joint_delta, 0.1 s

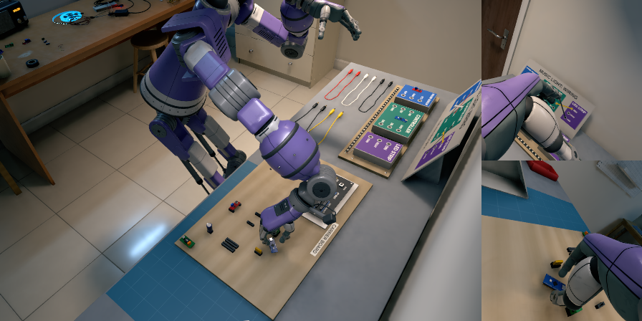R joints -51 127 25 61 110 -84 152, 394 -563 41, -3 -1 -100, -91 -41 3, 14, tips 15 26 124, 15 67 125, 6 44 74, -10 40 66. L joints 73 15 -25 139 28 -102 100, 475 2 364, 34 -81 -48, -92 -38 0, 96, tips 15 12 123, 21 -106 124, 4 -106 125, -13 -107 122. Torso joints 433. Base. Camera 477 -1101 864, -21 69 -70, 96 26 -4

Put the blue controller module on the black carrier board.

R494498500499500506500500t500500500i500501500m500500500r500500500
